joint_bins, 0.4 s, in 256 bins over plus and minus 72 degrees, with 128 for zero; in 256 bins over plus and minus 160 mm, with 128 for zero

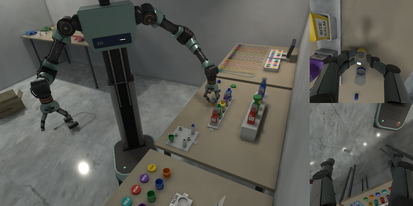R joints 0 37 109 39 -105 -90, 410 -386 222, 0 0 -100, -21 98 0, 126, tips 0 -75 146, 12 74 147, -12 74 147. L joints -26 53 71 61 -51 32, 250 612 34, 4 4 -100, -64 -77 -6, 18, tips 0 18 145, 12 -17 146, -12 -18 146. Torso joints 901. Base. Camera 1419 -7 897, -82 14 -55, 23 97 -9

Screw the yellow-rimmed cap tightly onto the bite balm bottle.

128 128 128 128 128 128 255 128 128 128 128 128 128 128 128 128 119 141 140 136 128 148 7 128 127 128 128 129 128 128 130 127 128 128 128 128
